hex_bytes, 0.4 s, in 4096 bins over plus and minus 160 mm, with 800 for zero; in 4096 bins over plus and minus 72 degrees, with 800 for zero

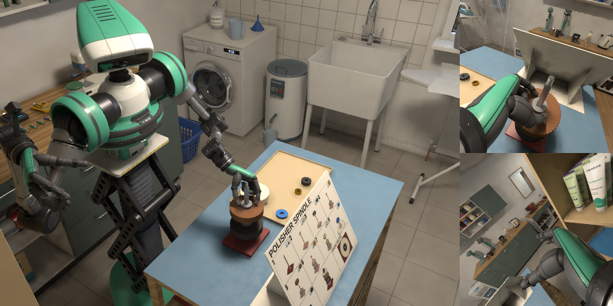R -359 558 684, 95 32 -3, -4 3 -100, 96, tips 15 -12 123, 21 106 124, 4 106 125, -13 107 122, -28 104 102. L 45 901 977, 6 69 -73, -100 0 -9, 29, tips 16 -15 125, 15 -74 125, 6 -44 64, -10 -42 57, -22 -41 52. Base. Camera 1076, -1 58 81, 100 2 0

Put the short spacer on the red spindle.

8008008008008008000008008008008008008008008008008008008008008008007DB7FD7BA800800800A1F7FA80E7FA7FF7F380080080785D80280A83F80080882F800800800
